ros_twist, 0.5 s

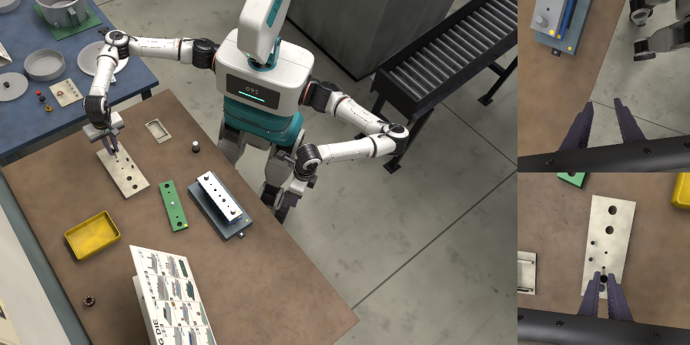R 456 -427 100, 0 0 -100, 86 -50 0, 14. L 400 281 182, 0 0 -100, -100 1 0, 40. Base. Camera 1100 339 1453, -50 -14 -86, -39 92 7

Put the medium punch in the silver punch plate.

right_twist: {linear: {x: 0.003, y: 0.149, z: 0.130}, angular: {x: 0.00, y: 0.00, z: 0.00}}
right_gripper: {position: 0.007}
left_twist: {linear: {x: 0.000, y: 0.000, z: 0.000}, angular: {x: 0.00, y: 0.00, z: 0.00}}
left_gripper: {position: 0.040}
cmd_vel: {linear: {x: 0.000, y: 0.000}, angular: {z: 0.000}}
